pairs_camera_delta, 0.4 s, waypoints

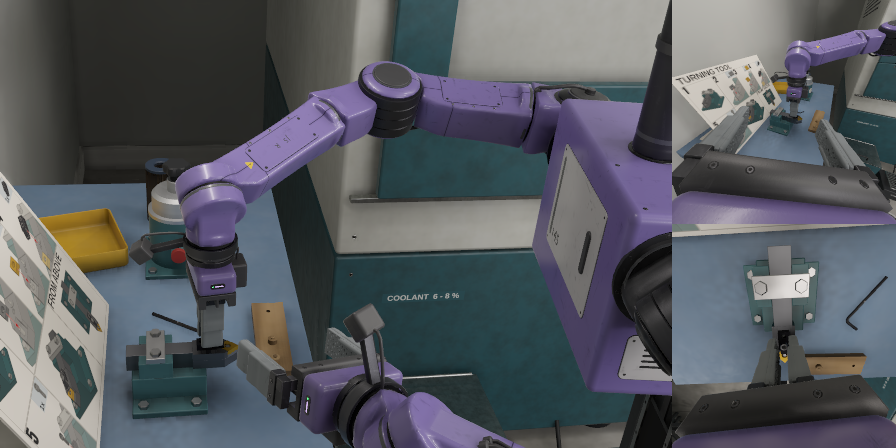R -171 148 1224, -7 86 50, -31 -50 81, 15. L -44 129 915, -54 -29 79, 83 -5 55, 94. Camera 842, 7 -87 -50

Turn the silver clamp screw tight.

R: position x=+0 y=+0 z=+0 rotation rx=+4.3 ry=-52.3 rz=-30.0 | L: position x=+0 y=+0 z=+0
